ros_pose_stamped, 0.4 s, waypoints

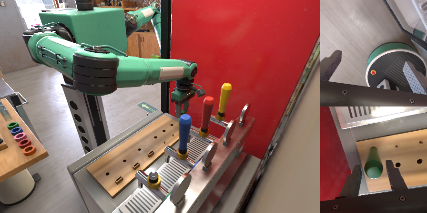R 558 -22 967, -1 0 -100, -24 -97 0, 43. L 245 481 832, 1 -1 -100, 48 -88 1, 110. Base. Camera 780 -649 1431, -39 74 -55, 88 47 -1
right_pose: {position: {x: 0.5584, y: -0.0216, z: 0.9669}, orientation: {x: 0.992, y: -0.123, z: -0.002, w: 0.001}}
right_gripper: {position: 0.0431}
left_pose: {position: {x: 0.2452, y: 0.4814, z: 0.8319}, orientation: {x: 0.969, y: 0.248, z: 0.002, w: 0.005}}
left_gripper: {position: 0.1100}
base: {forward: 0.0000, left: 0.0000, turn_left: 0.000}

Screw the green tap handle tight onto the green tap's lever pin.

right_pose: {position: {x: 0.5586, y: -0.0216, z: 0.9534}, orientation: {x: 0.992, y: -0.124, z: -0.002, w: 0.001}}
left_pose: {position: {x: 0.2452, y: 0.4808, z: 0.8321}, orientation: {x: 0.970, y: 0.241, z: 0.003, w: 0.004}}
base: {forward: -0.0004, left: 0.0000, turn_left: 0.000}
